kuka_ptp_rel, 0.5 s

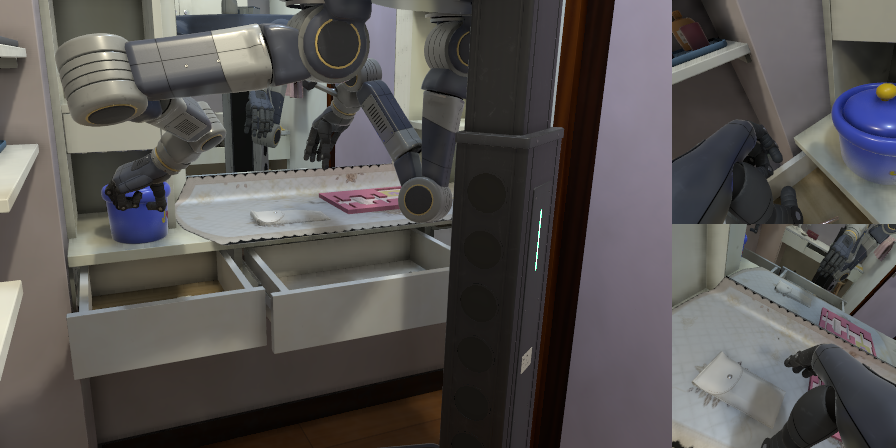R joints -57 15 49 132 -25 -101 27, 410 -179 915, 13 18 -98, 85 -53 1, 96, tips 15 -12 123, 21 106 124, 4 106 125, -13 107 122, -28 104 102. L joints 57 79 -115 112 18 -71 128, 517 241 861, 36 -19 -91, -71 -69 -14, 18, tips 17 -24 106, 17 -69 108, 6 -44 75, -10 -40 66, -22 -39 60. Torso joints 543. Base. Camera -450 893 1143, 58 -77 -27, -80 -60 0

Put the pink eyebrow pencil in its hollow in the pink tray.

R: PTP_REL {A1 -0.01, A2 0.07, A3 -0.04, A4 0.06, A5 -0.08, A6 -0.08, A7 -0.05}
L: PTP_REL {A1 -2.69, A2 -6.53, A3 -8.08, A4 -13.03, A5 1.58, A6 7.63, A7 -3.16}
L: GRIP(11.0)
L: SET_thumb({thumb_x -0.3, thumb_y -2.8, thumb_z 0.7})
L: SET_index({index_x 0.1, index_y 4.7, index_z 0.0})
L: SET_middle({middle_x 0.0, middle_y 0.2, middle_z 0.3})
L: SET_ring({ring_x 0.0, ring_y 0.1, ring_z -0.8})
L: SET_little({little_x 0.8, little_y 0.0, little_z 0.0})
